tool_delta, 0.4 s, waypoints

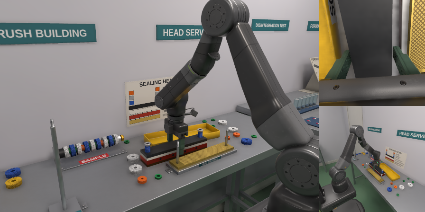R 67 473 901, 0 100 0, 50 0 -86, 72. Base. Camera 1283, 0 30 95, 100 0 0

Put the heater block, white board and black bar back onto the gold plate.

R500500506500500500500 B500500500
